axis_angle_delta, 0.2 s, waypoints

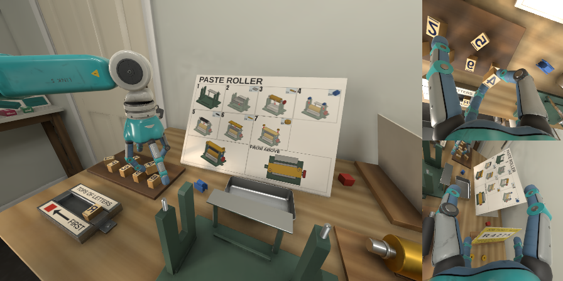R 419 -253 310, 47 75 -47, 83 -55 -5, 126, tips 0 -73 123, 72 0 123, 0 72 123, -72 0 123. L 416 287 71, 0 1 -100, 86 -51 -1, 23, tips 0 18 123, 88 0 115, 0 -19 123, -88 0 115. Camera 162 32 295, 84 31 -44, 35 -94 0

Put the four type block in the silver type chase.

right position: 0.0 0.0 0.0
left position: -3.8 2.1 0.0; rotation: -0.01 0.03 1.00 8.5; gripper: 0.9; thumb: 0.0 -0.7 -0.3; index: -0.5 0.0 0.3; middle: 0.0 1.0 -0.5; ring: 0.5 0.0 0.3
